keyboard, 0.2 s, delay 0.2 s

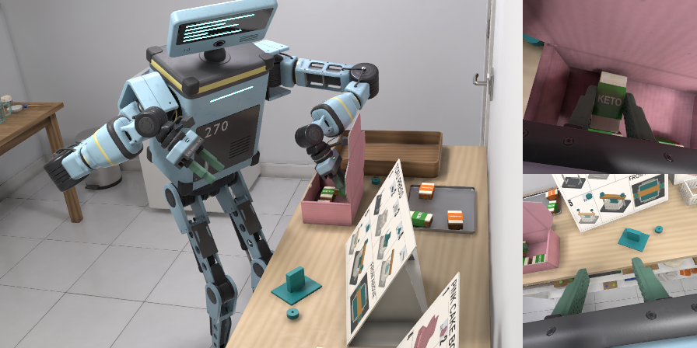R -194 683 1451, 71 68 -20, -27 0 -96, 58. L 174 928 1764, 50 85 -16, -30 0 -95, 36. Base. Camera 974, -5 43 90, 99 11 0

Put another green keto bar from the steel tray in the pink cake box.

L> f5 z10
